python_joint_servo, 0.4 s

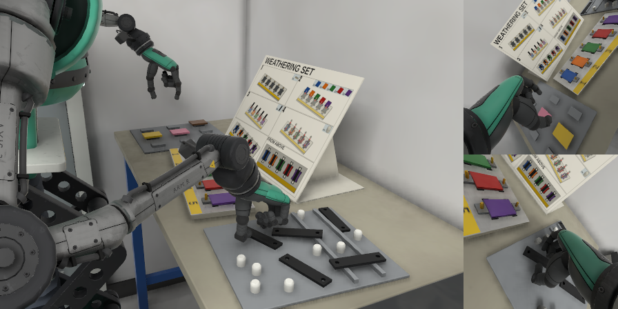R joints -13 39 -10 129 26 -61 9, 374 -197 10, 0 -1 -100, 93 38 0, 18, tips 16 24 106, 17 70 108, 6 43 74, -10 40 66, -21 39 60. L joints 89 109 -97 124 98 -42 -22, 371 386 155, 0 0 -100, -86 50 0, 35, tips 15 -12 124, 15 -81 126, 7 -43 74, -10 -40 66, -21 -39 60. Torso joints 260. Base. Camera 65 -768 413, 39 85 -35, 91 -41 0
right.servo_j([-0.233, 0.676, -0.173, 2.243, 0.460, -1.056, 0.151])
right.gripper.move(0.018)
right.move_thumb(0.016, 0.024, 0.106)
right.move_index(0.017, 0.070, 0.108)
right.move_middle(0.006, 0.043, 0.074)
right.move_ring(-0.010, 0.040, 0.066)
right.move_little(-0.021, 0.039, 0.060)
left.servo_j([1.554, 1.910, -1.689, 2.166, 1.707, -0.736, -0.389])
left.gripper.move(0.035)
left.move_thumb(0.015, -0.012, 0.124)
left.move_index(0.015, -0.081, 0.126)
left.move_middle(0.007, -0.043, 0.074)
left.move_ring(-0.010, -0.040, 0.066)
left.move_little(-0.021, -0.039, 0.060)
torso.move(0.260)
base.move(0.000, 0.000, 0.000)

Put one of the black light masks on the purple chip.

right.servo_j([-0.236, 0.668, -0.185, 2.219, 0.447, -1.031, 0.145])
right.move_thumb(0.016, 0.023, 0.106)
right.move_index(0.016, 0.071, 0.108)
right.move_middle(0.006, 0.043, 0.075)
right.move_ring(-0.010, 0.040, 0.067)
left.move_ring(-0.010, -0.040, 0.065)
